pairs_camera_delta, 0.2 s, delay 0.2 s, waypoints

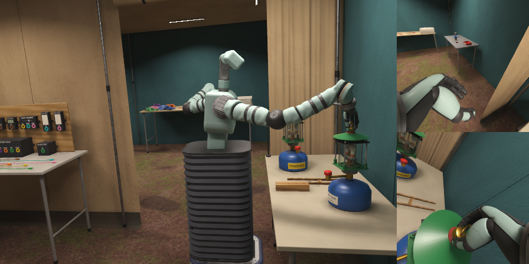R 675 -16 1358, 6 98 19, 80 -16 57, 20, tips 13 23 105, 18 56 106, 4 56 106. L 231 -214 2426, 65 74 -17, -25 0 -97, 30, tips 13 -18 104, 18 -61 105, 3 -60 105. Base. Camera 638, -7 -98 -18

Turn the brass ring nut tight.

R: position x=+0 y=+0 z=+0 rotation rx=+0.2 ry=+3.4 rz=+0.7 grip=-16 thumb thumb_x=+1 thumb_y=+12 thumb_z=-3 index index_x=+0 index_y=-7 index_z=-2 middle middle_x=+0 middle_y=-2 middle_z=-2 | L: position x=+0 y=+0 z=+0 rotation rx=-0.3 ry=+0.0 rz=+0.0 grip=+1 thumb thumb_x=+0 thumb_y=+0 thumb_z=+0 index index_x=+0 index_y=+0 index_z=+0 middle middle_x=+0 middle_y=-1 middle_z=+0 | base forward=+0 left=+0 turn_left=+0.0
